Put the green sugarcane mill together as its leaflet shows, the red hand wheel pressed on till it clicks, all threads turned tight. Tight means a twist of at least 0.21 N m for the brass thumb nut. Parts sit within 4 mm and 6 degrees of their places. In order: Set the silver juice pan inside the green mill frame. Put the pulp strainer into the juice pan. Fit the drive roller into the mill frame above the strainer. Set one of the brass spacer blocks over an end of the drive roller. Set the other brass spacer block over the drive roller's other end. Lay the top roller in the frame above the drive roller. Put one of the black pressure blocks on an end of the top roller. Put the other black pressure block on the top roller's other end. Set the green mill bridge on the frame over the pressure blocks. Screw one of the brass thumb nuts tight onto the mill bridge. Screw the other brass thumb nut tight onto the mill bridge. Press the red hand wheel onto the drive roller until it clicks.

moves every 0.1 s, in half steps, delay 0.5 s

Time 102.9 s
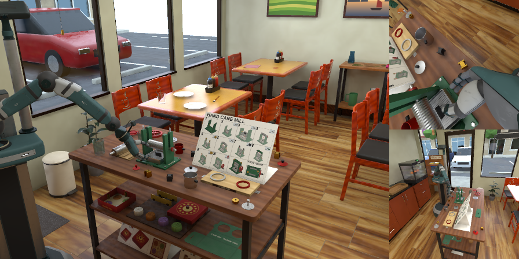C521 R435697675563544564512576436042t515518625i523575625m507575625e332594647

R490508466482486483500
R490506466482486483500
R490506466480486483500
R490506466480488483500
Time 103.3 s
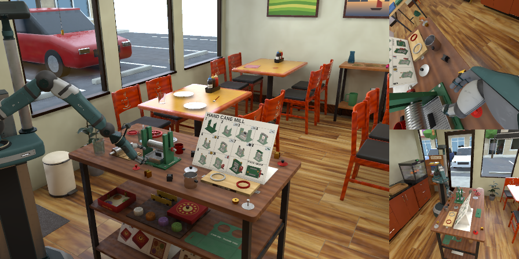C521 R433698668561543566529566430042t515518625i523575625m507575625e332593644

R490506468480488483500
R490506468480488483500
R488506468478490485500
R490506468478490485500
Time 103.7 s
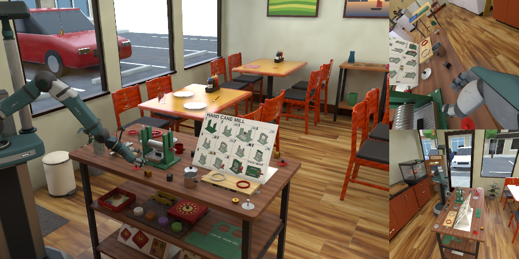C521 R431700661559546567544551426042t515518625i523575625m507575625e332593641

R490506468478490485500
R490506470476490485500
R490506470476492485500
R490504470478492487500
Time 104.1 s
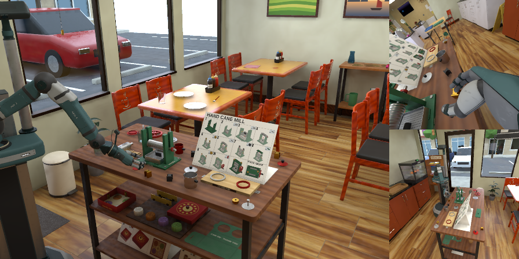C521 R429701654559549565556533424042t515518625i523575625m507575625e333594638

R491504477481494489500
R494504485487496492500
R497502492493498495500
hold
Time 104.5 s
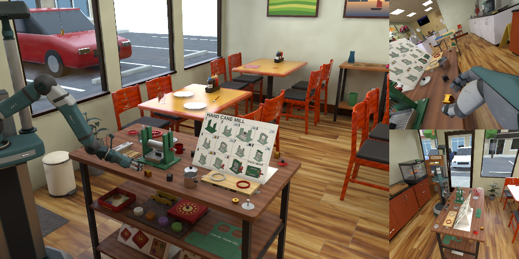C521 R426702647559553560565513425042t515518625i523575625m507575625e335596635

R500500498
hold
hold
hold
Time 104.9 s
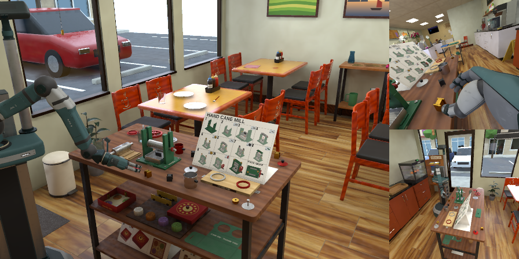C521 R425703643561556556568499427042t515518625i523575625m507575625e335597633

R509506507
R520512515502498500500
R531520524502496498500
R536524529502496498500
R538526529502496500500
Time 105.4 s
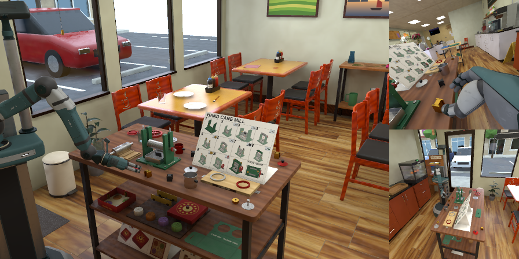C521 R425703643561556556568499427042t515518625i523575625m507575625e335597633

R537528527502496500500
R528530520
R517532512
R505528505
